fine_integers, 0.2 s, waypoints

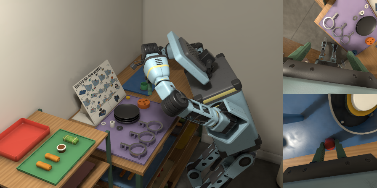R 270 -750 860, 1 1 -100, -50 -86 -1, 30. L 425 76 1266, 0 0 -100, 0 -100 0, 110. Base. Camera 573 1596 2193, -6 -84 -54, -100 7 0
27011,-75011,85965,-30256,8186,-97,3003,42518,7631,126626,31394,11,71,11000,0,0,0

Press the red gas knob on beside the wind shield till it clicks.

27021,-75010,85370,-30267,8232,27,2009,42492,7635,126599,31413,-5,20,11000,-42,-40,-7
